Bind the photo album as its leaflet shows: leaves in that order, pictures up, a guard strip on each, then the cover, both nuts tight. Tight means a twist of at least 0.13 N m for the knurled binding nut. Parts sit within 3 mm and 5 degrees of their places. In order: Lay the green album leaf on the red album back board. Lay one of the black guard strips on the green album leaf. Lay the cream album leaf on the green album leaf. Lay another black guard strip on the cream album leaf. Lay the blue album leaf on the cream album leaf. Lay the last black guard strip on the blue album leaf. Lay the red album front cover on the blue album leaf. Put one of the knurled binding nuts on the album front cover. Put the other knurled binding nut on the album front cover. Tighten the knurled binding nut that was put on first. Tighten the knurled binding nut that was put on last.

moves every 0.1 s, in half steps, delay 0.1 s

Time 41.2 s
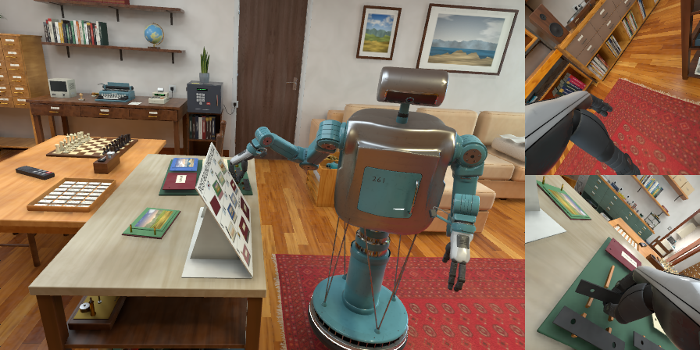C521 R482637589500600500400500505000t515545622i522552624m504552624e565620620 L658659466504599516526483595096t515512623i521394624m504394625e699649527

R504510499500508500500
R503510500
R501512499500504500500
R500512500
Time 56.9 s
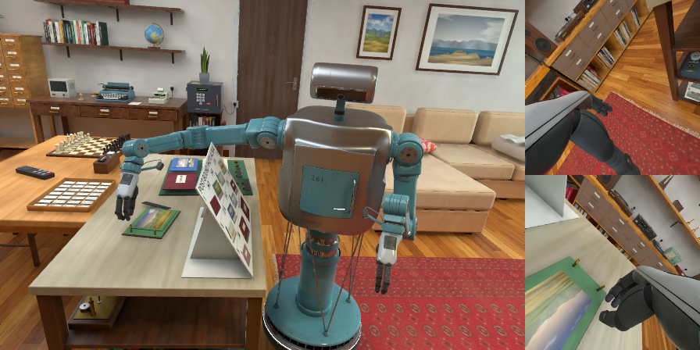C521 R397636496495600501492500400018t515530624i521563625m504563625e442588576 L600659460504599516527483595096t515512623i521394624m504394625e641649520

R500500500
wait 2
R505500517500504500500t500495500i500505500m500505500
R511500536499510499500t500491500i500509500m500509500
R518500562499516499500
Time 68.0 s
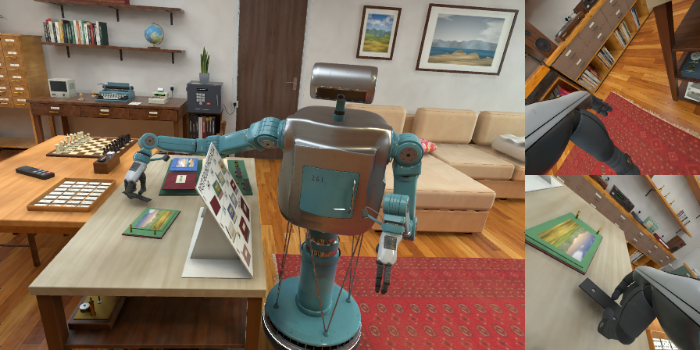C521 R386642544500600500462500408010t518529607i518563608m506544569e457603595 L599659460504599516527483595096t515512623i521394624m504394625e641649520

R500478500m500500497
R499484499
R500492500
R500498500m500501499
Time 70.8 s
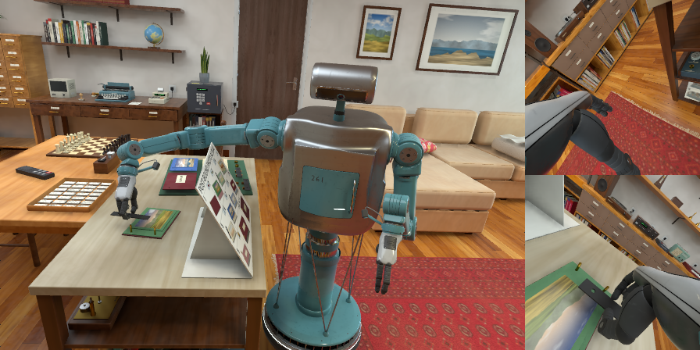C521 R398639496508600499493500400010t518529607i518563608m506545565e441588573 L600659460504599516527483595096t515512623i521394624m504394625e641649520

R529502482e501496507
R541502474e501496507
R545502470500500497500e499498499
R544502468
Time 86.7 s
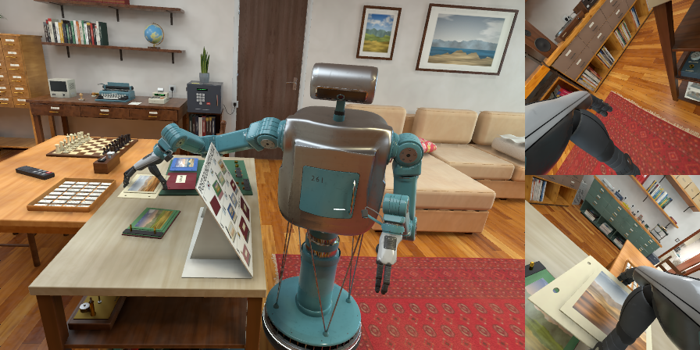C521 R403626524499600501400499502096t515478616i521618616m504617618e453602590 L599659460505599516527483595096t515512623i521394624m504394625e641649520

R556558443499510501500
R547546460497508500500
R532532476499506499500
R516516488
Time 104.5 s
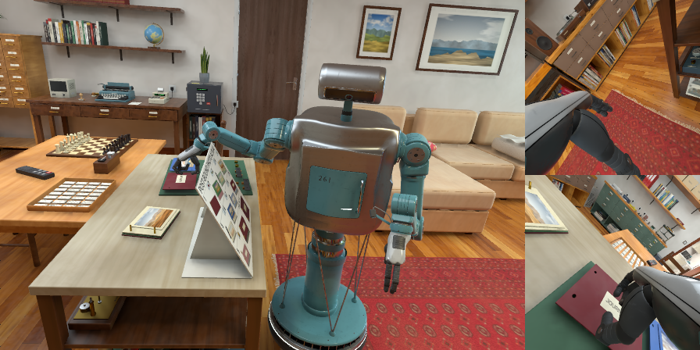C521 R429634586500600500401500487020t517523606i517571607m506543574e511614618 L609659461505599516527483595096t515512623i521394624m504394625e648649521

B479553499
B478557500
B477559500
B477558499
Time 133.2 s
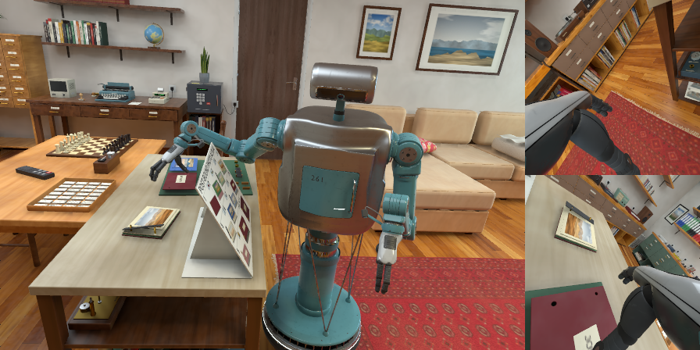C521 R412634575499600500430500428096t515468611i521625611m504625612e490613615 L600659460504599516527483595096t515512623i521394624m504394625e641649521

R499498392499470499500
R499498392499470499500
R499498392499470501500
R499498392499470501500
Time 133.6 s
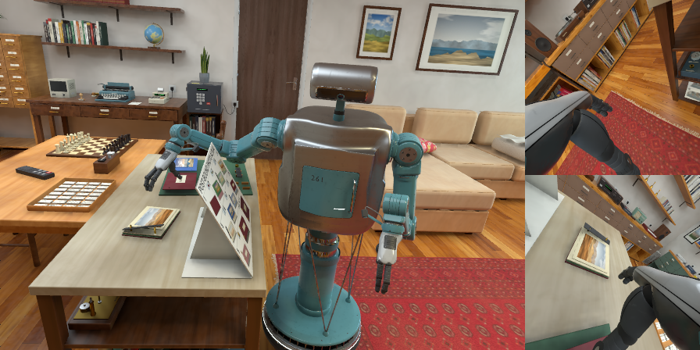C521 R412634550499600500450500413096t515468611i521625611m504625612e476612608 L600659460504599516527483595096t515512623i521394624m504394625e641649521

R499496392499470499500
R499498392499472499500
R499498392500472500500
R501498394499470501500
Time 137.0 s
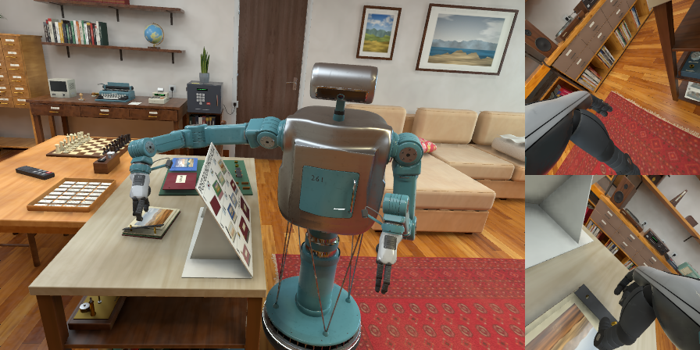C521 R412633487500600500507500400030t516516608i516577609m506544574e441587574 L600659460504599516527483595096t515512623i521394624m504394625e641649521

Rt500505499i500496500
Rt500505499i500496499m500500499
Rt500501500i500498500m500499500
Rt500501500i500497500m500500499
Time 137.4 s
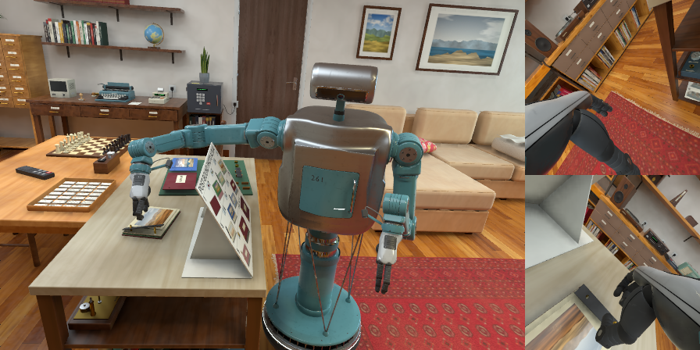C521 R412633487500600500507500400022t516521606i517571607m506544574e441587574 L600659460504599516527483595096t515512623i521394624m504394625e641649521

Rt501507499i501492498m500500498
Rt500499500i500499500m500500501
Rt500499500i499504501m500500501
hold
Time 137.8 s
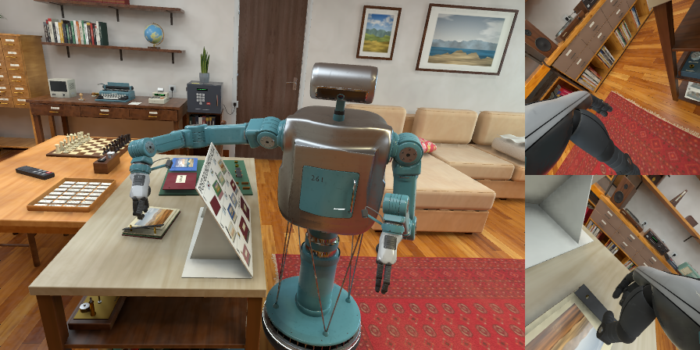C521 R412633487500600500507500400018t516523606i517568607m506543574e441587574 L600659460504599516527483595096t515512623i521394624m504394625e641649521

hold
hold
R499504499497500497500
R497510500492502494500
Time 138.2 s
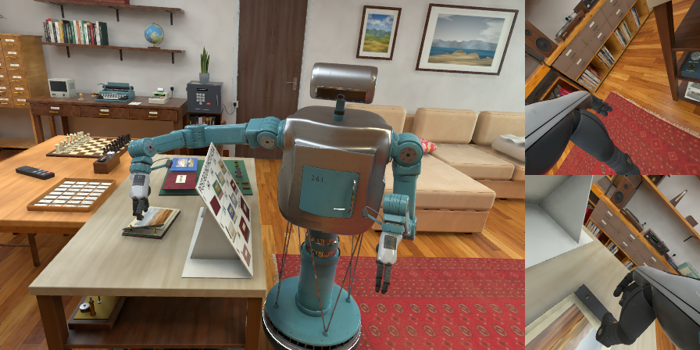C521 R412633487500600499507499400021t516522606i517572608m506543574e441587574 L600659460504599516527483595096t515512623i521394624m504394625e641649521

R497518500485504489500
R497522500479504486500
R497524500478504485500
R499524499479504486500
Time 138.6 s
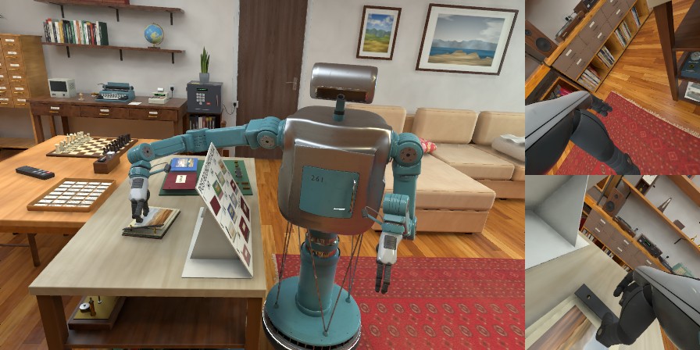C521 R412637486510599486504485401021t516522606i517572608m506543574e443593576 L600659460504599516527483595096t515512623i521394624m504394625e641649521

R499524499486502491500
R500524500493502495500
R500522500
R500520500
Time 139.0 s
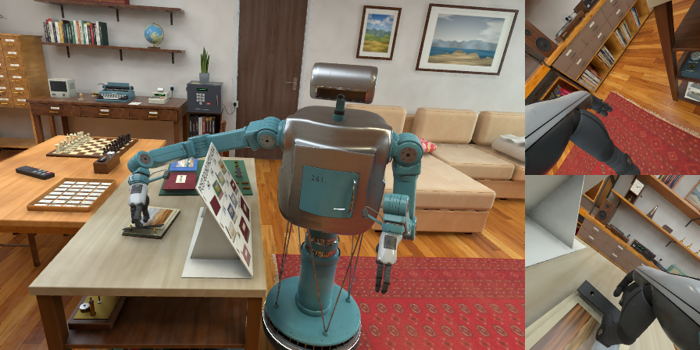C521 R412641486514597479502479402021t516522606i517572608m506543574e444598576 L600659460504599516527483595096t515512623i521394624m504394625e641649521

R500512500
R500506500
hold
hold
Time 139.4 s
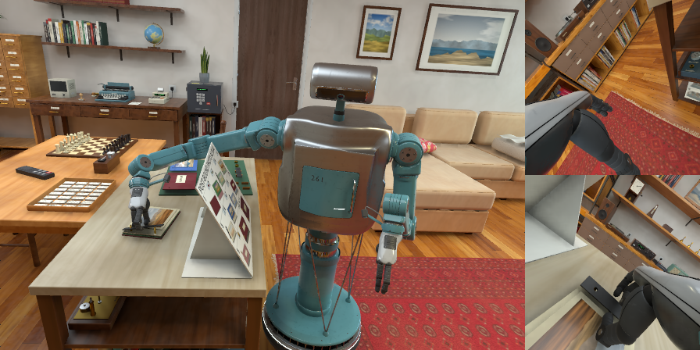C521 R412644486514597479501479402021t516522606i517572608m506543574e445599576 L600659460504599516527483595096t515512623i521394624m504394625e641649521

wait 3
R499498499t501505500i501495500
R499498496
Ri501495500
Ri500495500
Rt500501500i500495500
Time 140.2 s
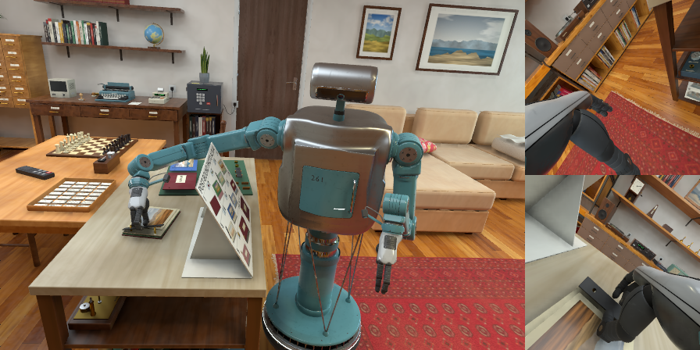C521 R412643485514597479501479402014t517526606i518567608m506543574e444599575 L600659460504599516527483595096t515512623i521394624m504394625e641649521

Rt500502500i500495500
Rt501503500i501495500
Rt500501500i500499500
Rt500501499i500498499m500500499
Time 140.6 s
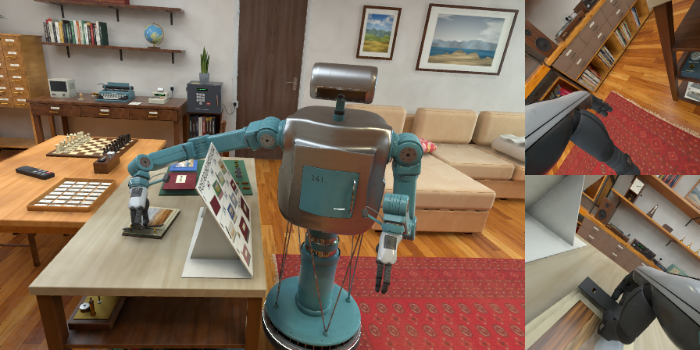C521 R412643485514597479501479402010t517528607i518562608m506543574e444599575 L600659460504599516527483595096t515512623i521394624m504394625e641649521

Rt500503499i500497498m500500497
hold
Rt500504498i501496498m500500497
R500498500506498500500m500500497
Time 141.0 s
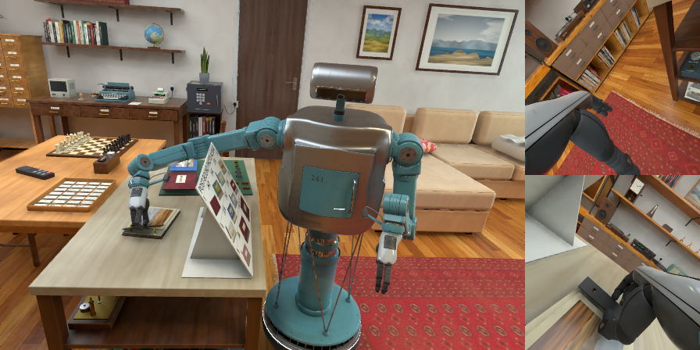C521 R412643485514597479501479402009t517529607i518562608m506543571e444599575 L600659460504599516527483595096t515512623i521394624m504394625e641649521

R500496497514498501500m500500497
R500494497520498501500m500500497
R500492497521496502500
R502492496524496503500m500500497e480436472
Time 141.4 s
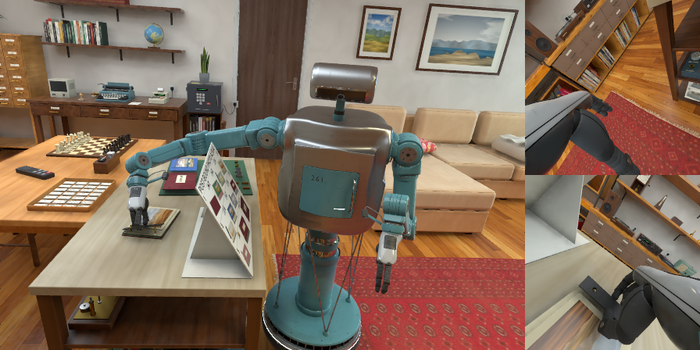C521 R412643485513599492504491400009t518529607i518562607m506544567e441591572 L600659460504599516527483595096t515512623i521394624m504394625e641649521

R500490497518498502500e483442475
R499490501510500502500
R499492501
R500492500
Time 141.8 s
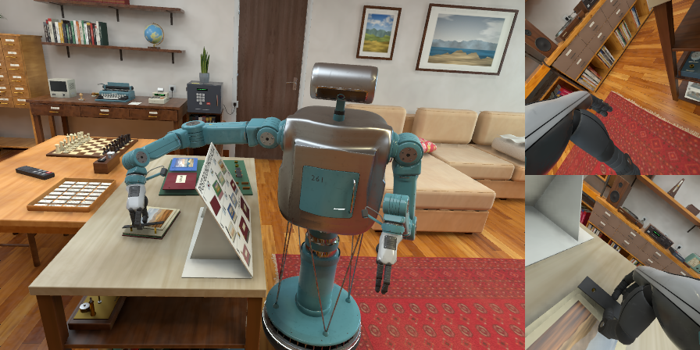C521 R412641486512599501504500400009t518529607i518562607m506544565e439584569 L600659460504599516527483595096t515512623i521394624m504394625e641649521

R500490500
R500490500
R500490500
R500494500
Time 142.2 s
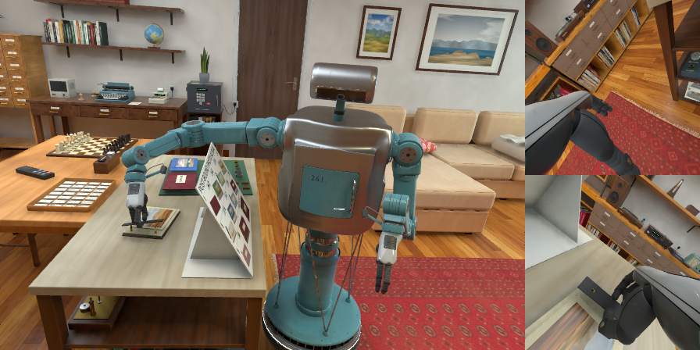C521 R412639486512599501504500400009t517529607i518562607m506544565e439583569 L600659460504599516527483595096t515512623i521394624m504394625e641649521

hold
hold
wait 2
R493500507500504503500
R482500513501508504500
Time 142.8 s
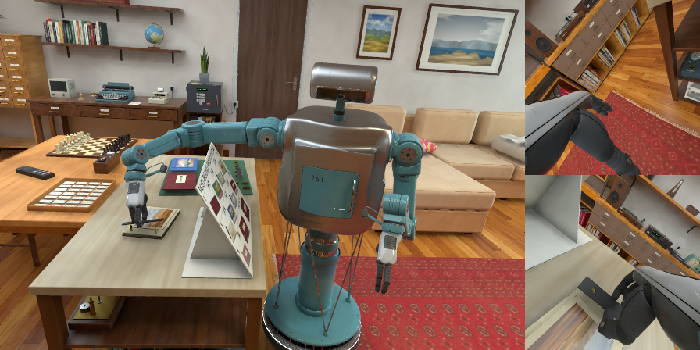C521 R412638486512599501504500400009t517529607i518562607m506544565e439583569 L600659460504599516527483595096t515512623i521394624m504394625e641649521

R471504524502514509500i500496500m500501499
R459502529505518514500
R454504536505520514500
R455504533505518514500
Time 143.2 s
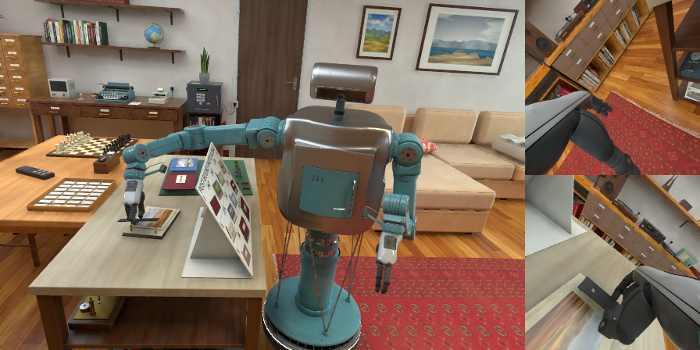C521 R404639491505600502493502400009t517529607i518563609m506544564e441589574 L600659460504599516527483595096t515512623i521394624m504394625e641649521

R466504525505514512500
R477502516502510509500
R488500508
R496500504501502501500
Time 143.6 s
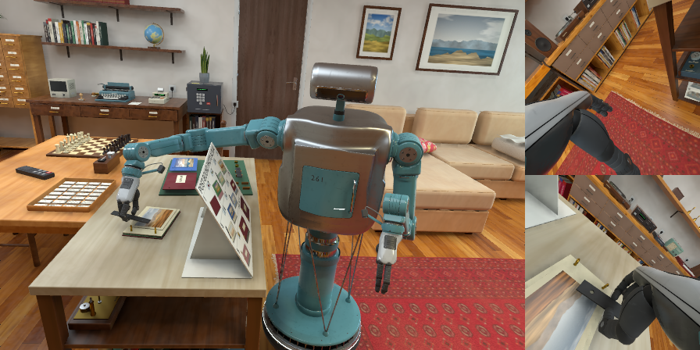C521 R398639496498600504484504401009t517530607i518563609m506544564e442591575 L600659460504599516527483595096t515512623i521394624m504394625e641649521

hold
hold
hold
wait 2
R515500489499498496500
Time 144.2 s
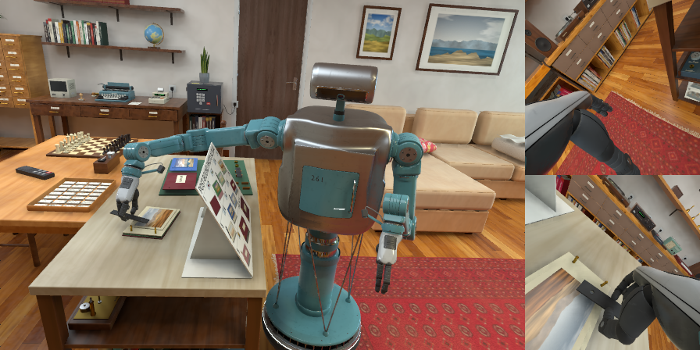C521 R397639496498600504483504401009t517530607i518563609m506544564e442591575 L600659460504599516527483595096t515512623i521394624m504394625e641649521

R531500480496498490500
R542500472495498486500
R545500470494496484500
R547498468492496483500e495492491
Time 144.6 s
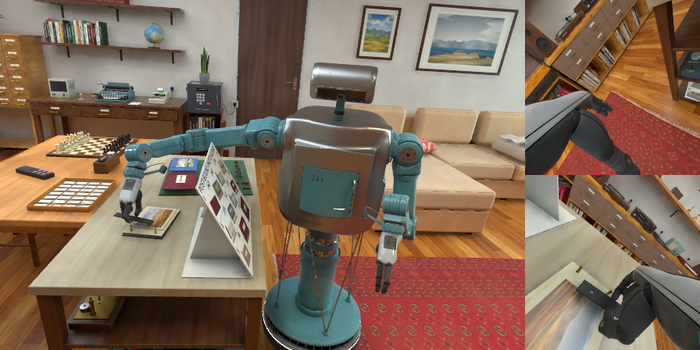C521 R403639493504600503485503401009t517530607i518563609m506544564e442591575 L600659460504599516527483595096t515512623i521394624m504394625e641649521

R544500471494498484500e495490491
R531506477496498490500
R514508482497498494500
R505506490
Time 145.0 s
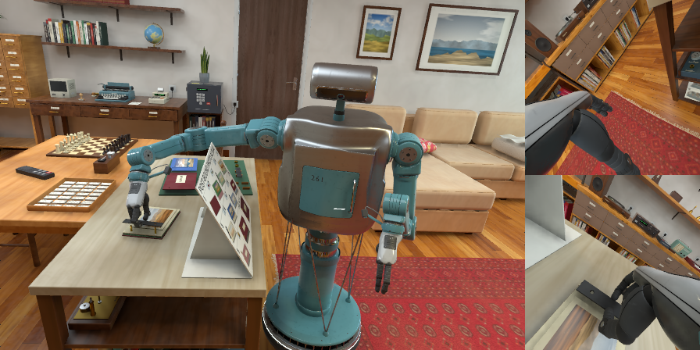C521 R412640486514599499487501401009t517530607i518563609m506544564e441589573 L600659460504599516527483595096t515512623i521394624m504394625e641649521

R502502496499500499500
hold
hold
hold
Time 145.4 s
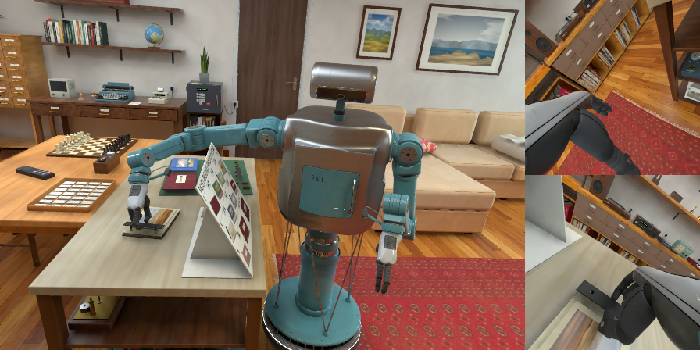C521 R413640485515599498488500401009t517530607i518563609m506544564e441588572 L600659460504599516527483595096t515512623i521394624m504394625e641649521

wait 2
R497502497
R497504494
R497504494
R499504496
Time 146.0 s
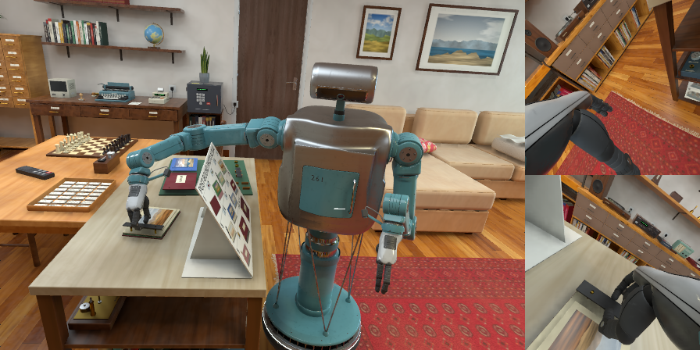C521 R412641484515599498488500401009t517530607i518563609m506544564e440587572 L600659460504599516527483595096t515512623i521394624m504394625e641649521

R499504496
R499504496
R499504499
R500504503
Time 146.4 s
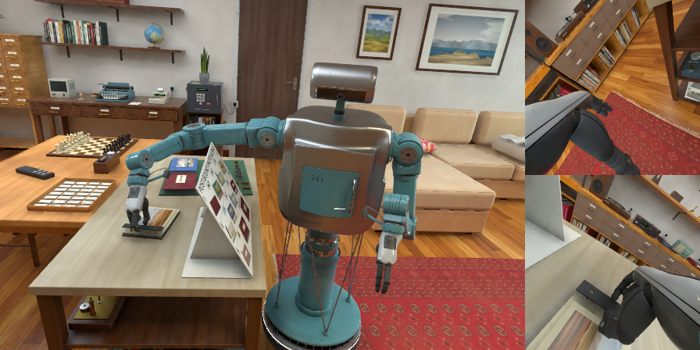C521 R412642484515599498488500401009t518530607i518563609m506544564e440586570 L600659460504599516527483595096t515512623i521394624m504394625e641649521

R501504504i501495497
R503504500
R500504500
R500502503
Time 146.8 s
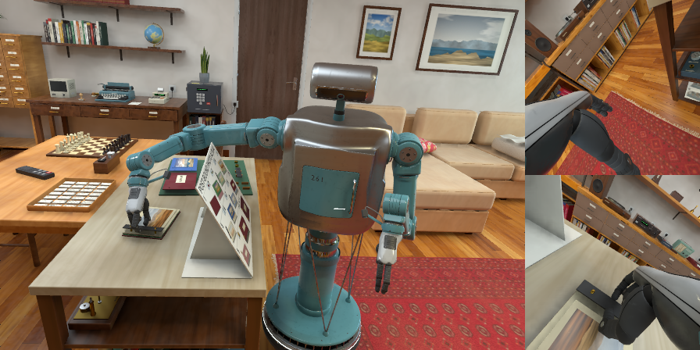C521 R412643484515599498488500401009t517530607i518563609m506544564e440587571 L600659460504599516527483595096t515512623i521394624m504394625e641649521

hold
hold
hold
R500502500
hold
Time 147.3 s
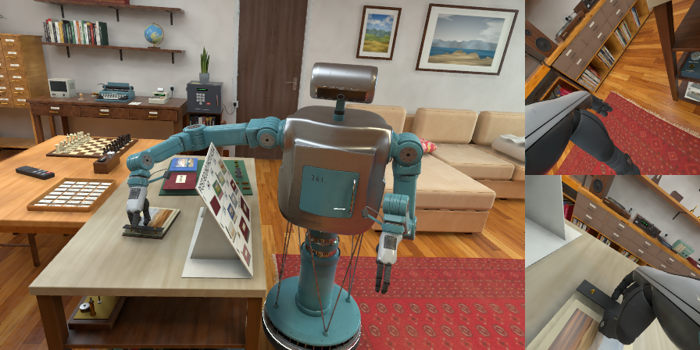C521 R412643484515599498488500401009t517530607i518563609m506544564e440587571 L600659460504599516527483595096t515512623i521394624m504394625e641649521

R497504500
R497506500
R500506500
R500506500
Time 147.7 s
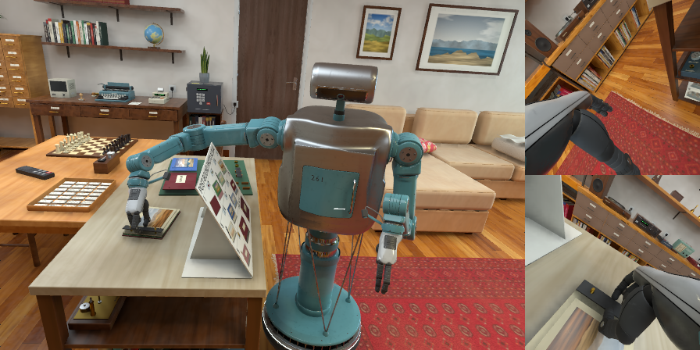C521 R412644484515599498488500401009t517530607i518563608m506544564e440587571 L600659460504599516527483595096t515512623i521394624m504394625e641649521

R500508500
R500506500
R501506501e497496497
hold
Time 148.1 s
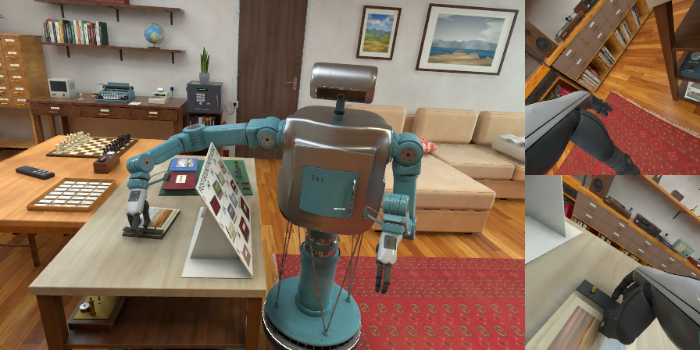C521 R412645484515599498488500401009t517530607i518563608m506544564e440587571 L600659460504599516527483595096t515512623i521394624m504394625e641649521

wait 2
Rt500501499i501496498
Ri500499500
Rt500499500i500501500
Rt500498500
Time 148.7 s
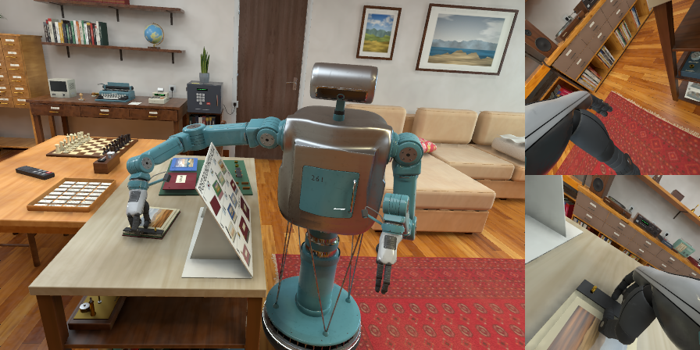C521 R412645484515599498488500401009t518530606i518564609m506544564e440587571 L600659460504599516527483595096t515512623i521394624m504394625e641649521

Rt500497501i500502500
Rt500497500i500503500
Rt499495500i499507500m500500502
Rt499491499i499511499m500499505
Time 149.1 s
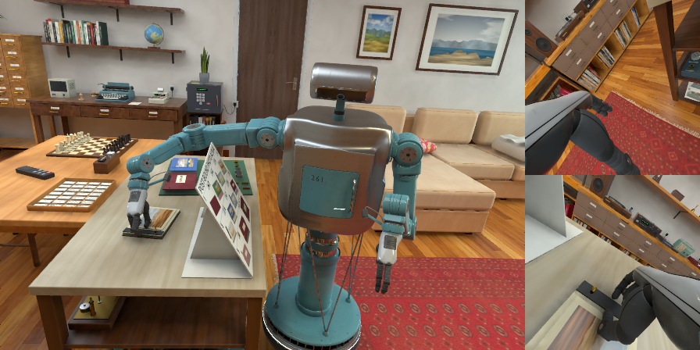C521 R412645484515599498488500401014t518526607i518566609m506544564e440587571 L600659460504599516527483595096t515512623i521394624m504394625e641649521

Rt499493500i499508499m500500506
Rm500500506
Rm500500505
hold
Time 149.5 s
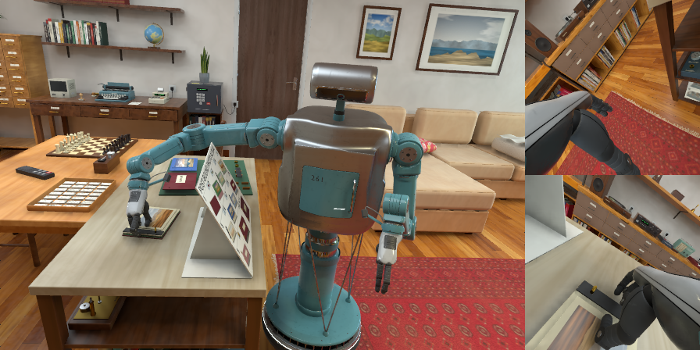C521 R412645484515599498488500401026t516519607i516576608m506544571e440587571 L600659460504599516527483595096t515512623i521394624m504394625e641649521

Rm500500502
hold
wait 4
R500482500t500501500i500498500
R500464503t500504499i500496499m500500498
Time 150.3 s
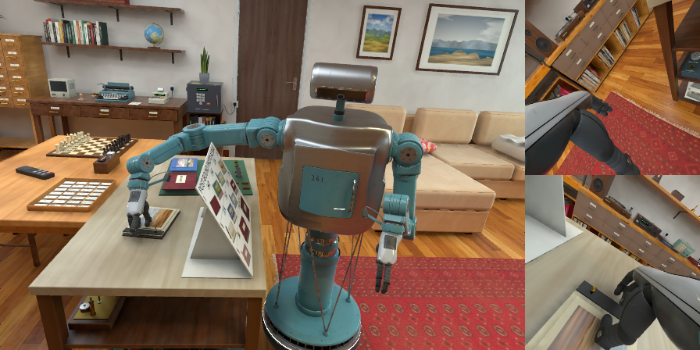C521 R412645484515599498488500401026t516519607i516576608m506544574e440587571 L600659460504599516527483595096t515512623i521394624m504394625e641649521

R502454523500504500500t500501500i500499500m500500501e513532526
R502456550501512501500m500500501e526560544
R499472582501520501500
R499488603501524501500t500499500
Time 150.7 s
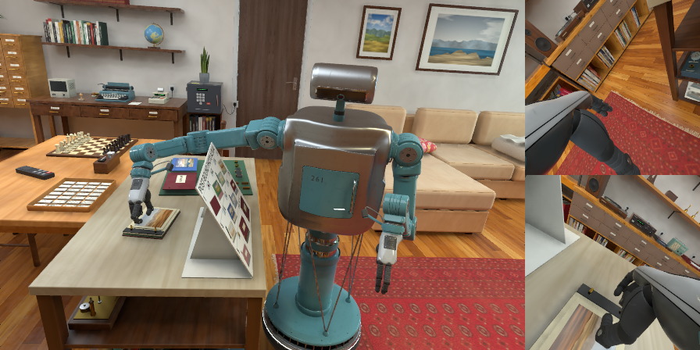C521 R412636491514599497482500402024t516520606i516574608m506544574e443593576 L600659460504599516527483595096t515512623i521394624m504394625e641649521

R500500613504526502500
R502500612504526502500
R501500610504526502500
R501500610504526502500
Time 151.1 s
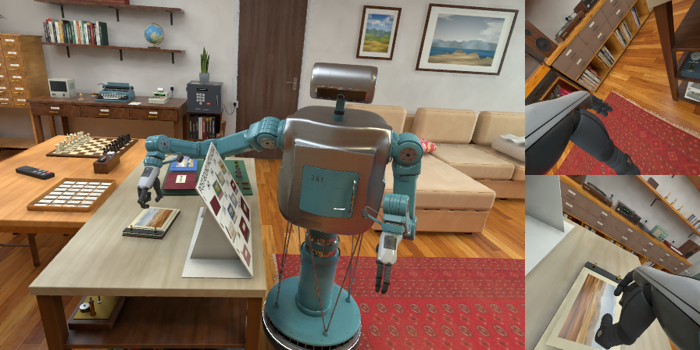C521 R412635517512599496461501408025t516520606i516574608m506544574e458609594 L600659460504599516527483595096t515512623i521394624m504394625e641649521

R502500609504524502500e561520555
R503500611504524502500e561512552
R503500611504524502500
R502500609504526502500
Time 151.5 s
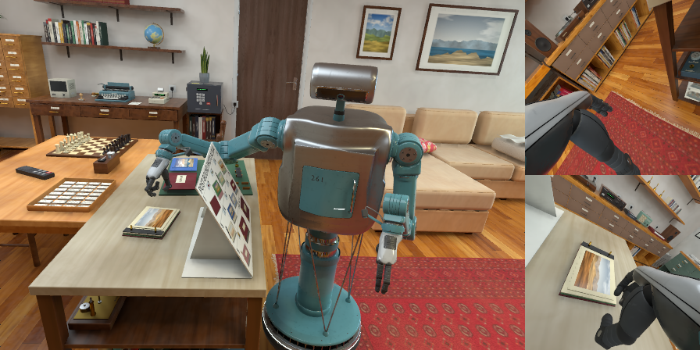C521 R412635538510599496447502415025t516520606i516574608m506544574e468612602 L600659460504599516527483595096t515512623i521394624m504394625e641649521

R501502608504526502500
R499500609503526503500
R501500610503526503500
R502500609501526501500
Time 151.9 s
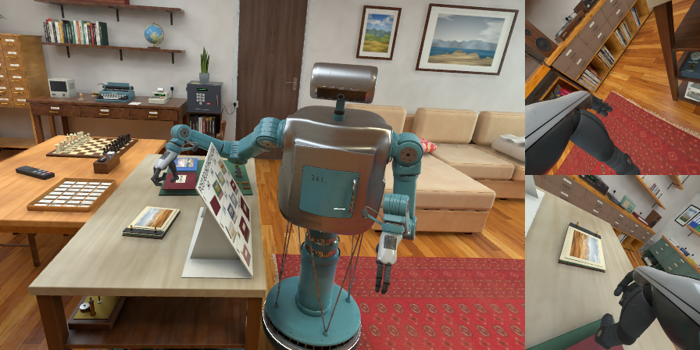C521 R412635564506600496430502429025t516520606i516574608m506544574e484614612 L600659460504599516527483595096t515512623i521394624m504394625e641649521

R502500609503524500500
R502500609504524502500
R501500610503526503500
R499500609503526503500
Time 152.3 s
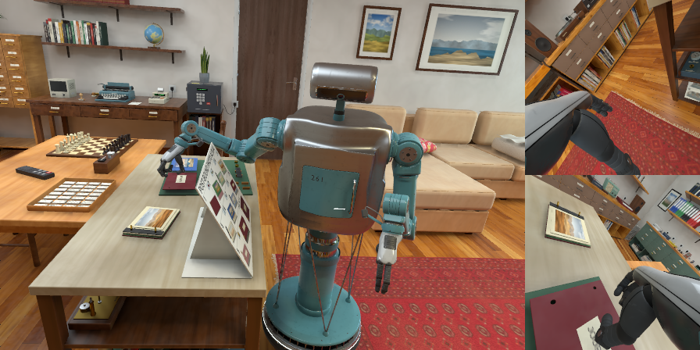C521 R412635587504600496418501443025t516520606i516574608m506544574e493613616 L600659460504599516527483595096t515512623i521394624m504394625e641649521

R501500608504526502500
R502500609504526502500
R501500610503526503500
R501500610503526503500
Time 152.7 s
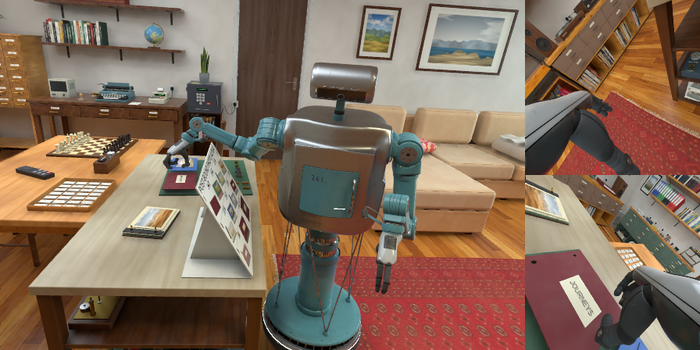C521 R412635608503600497410501457025t516520606i516574608m506544574e497611618 L600659460504599516527483595096t515512623i521394624m504394625e641649521

R501500608503526503500
R501500608504526504500
R501500605504524502500
R500498598504522502500
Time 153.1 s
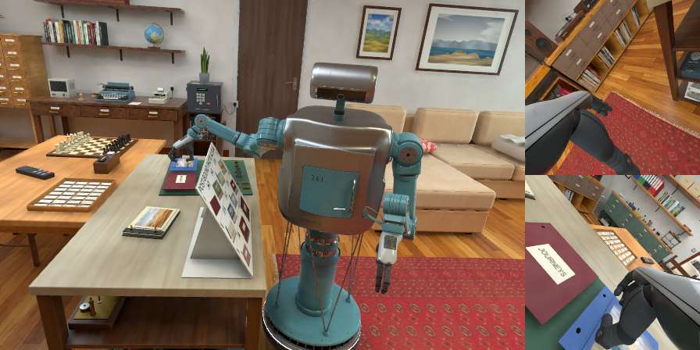C521 R412635631500600498403500475025t516520606i516574608m506544574e500608621 L600659460504599516527483595096t515512623i521394624m504394625e641649521

R501498575503518503500
R500500551503512503500
R500500527503506500500
hold
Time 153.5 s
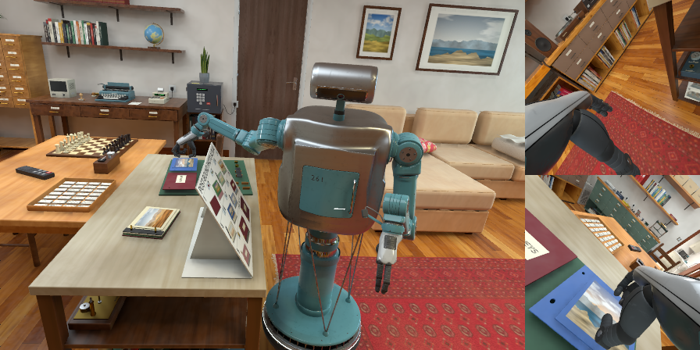C521 R412635645499600499401499486025t516520606i516574608m506544574e498604622 L600659460504599516527483595096t515512623i521394624m504394625e641649521

hold
hold
Rt500499501i500503501
Rt500490510i500513505m499504513
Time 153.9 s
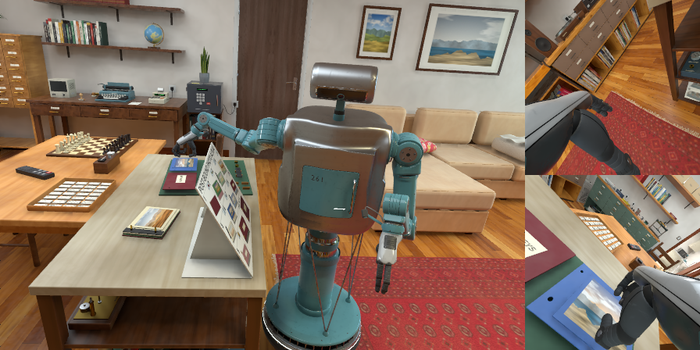C521 R412635646499600500401499486025t516519607i516575608m506544574e498603622 L600659460504599516527483595096t515512623i521394624m504394625e641649521

Rt501474514i501535506m498525534
Rt500459507i503545500m498564537
Rt499457492i505538493m499577518
Rt497470487i504521493m500556500
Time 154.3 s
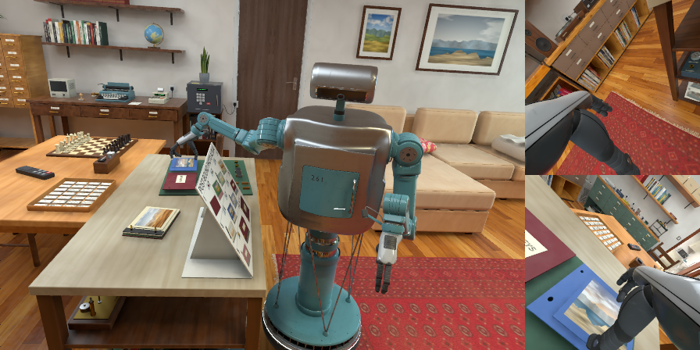C521 R412635646499600500401499486096t517479618i519621611m504601616e498603622 L600659460504599516527483595096t515512623i521394624m504394625e641649521

Rt498486490
Rt500495495m500511496
Rt500498497
R499508499t500505505i500494505m500497504
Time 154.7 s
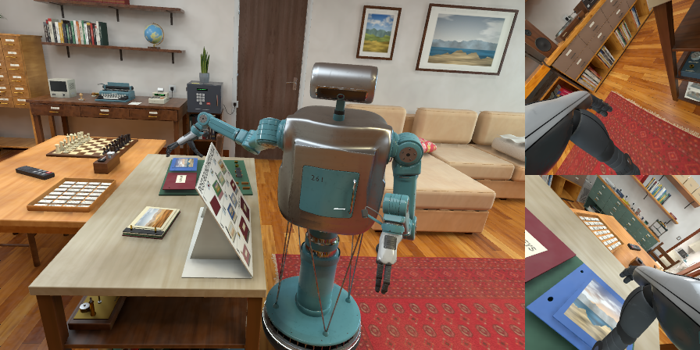C521 R412635646499600500401499486096t515464607i521630607m504630609e498603622 L600659460504599516527483595096t515512623i521394624m504394625e641649521

R497520500t500505505
R496532501500498500500i500494504m500494504
R494536500t500503501i500498501m500499500
R496536498t500508504i500494503m500497501
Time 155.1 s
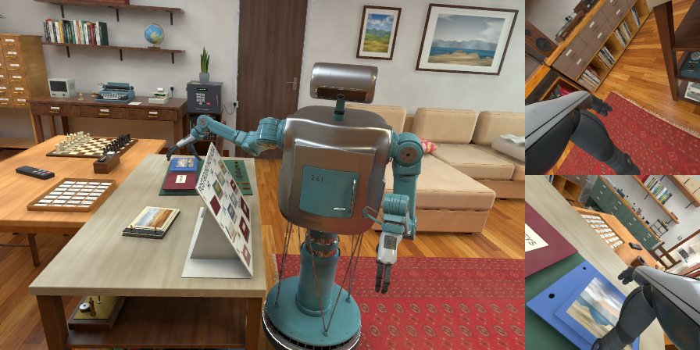C521 R411640646499600500401499485096t515469612i521623612m504624614e498605622 L600659460504599516527483595096t515512623i521394624m504394625e641649521

R499532499t500502501i500499501m500499501
R500522500t500504502i500497502m500497501
Rt500506503i500495502m500496501
R500504500t500503502i500498501m500498501
